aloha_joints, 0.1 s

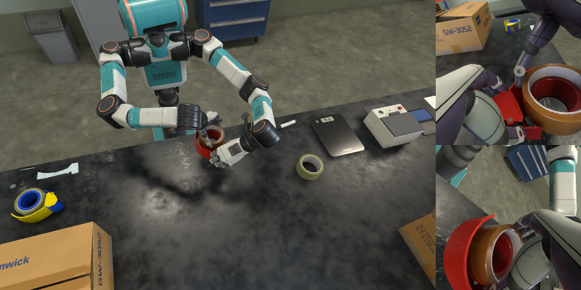R joints 98 6 -68 67 115 -95 -104, 528 125 145, 24 35 -91, -94 31 -13, 92, tips 15 -5 123, 21 103 118, 5 101 123, -12 97 119, -28 96 101. L joints 88 30 -53 57 109 -100 -29, 599 139 117, -44 -15 -88, -33 94 0, 50, tips 15 -14 123, 21 -79 123, 4 -79 123, -13 -74 119, -28 -75 108. Torso joints 283. Camera 1098 -21 946, -54 16 -83, 26 97 2
[1.533, 0.525, -0.928, 1.002, 1.911, -1.744, -0.504, 0.54, 0.015, -0.014, 0.123, 0.021, -0.079, 0.123, 0.004, -0.079, 0.123, -0.013, -0.074, 0.119, -0.028, -0.075, 0.108, 1.718, 0.100, -1.179, 1.162, 2.012, -1.657, -1.811, 0.99, 0.015, -0.005, 0.123, 0.021, 0.103, 0.118, 0.005, 0.101, 0.123, -0.012, 0.097, 0.119, -0.028, 0.096, 0.101, 0.283]

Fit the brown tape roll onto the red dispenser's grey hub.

[1.533, 0.525, -0.928, 1.002, 1.912, -1.745, -0.504, 0.39, 0.018, -0.052, 0.109, 0.021, -0.056, 0.119, 0.005, -0.064, 0.119, -0.012, -0.068, 0.119, -0.028, -0.075, 0.108, 1.693, 0.109, -1.180, 1.183, 2.000, -1.640, -1.817, 0.82, 0.015, 0.037, 0.120, 0.020, 0.087, 0.121, 0.005, 0.080, 0.123, -0.012, 0.097, 0.119, -0.028, 0.096, 0.102, 0.283]
